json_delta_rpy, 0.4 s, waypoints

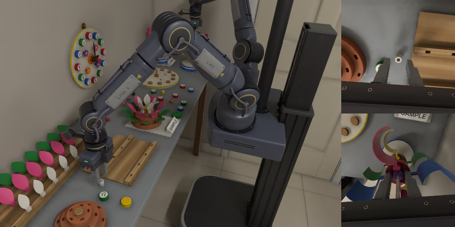R 407 -576 200, 0 -1 -100, 23 -97 0, 28. L 431 523 51, 0 0 -100, -4 -100 0, 32. Base. Camera 52 1056 680, 24 -81 -53, -95 -31 4

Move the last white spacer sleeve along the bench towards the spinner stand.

{"right": {"position": {"x": 0.3, "y": 0.2, "z": 0.3}, "rotation": {"roll": 0.3, "pitch": -0.3, "yaw": -0.5}, "grip": 0.22}, "left": {"position": {"x": -0.1, "y": -0.2, "z": -2.3}, "rotation": {"roll": 0.3, "pitch": 0.3, "yaw": 0.1}}, "base": {"forward": -0.1, "left": 0.1, "turn_left": 0.0}}
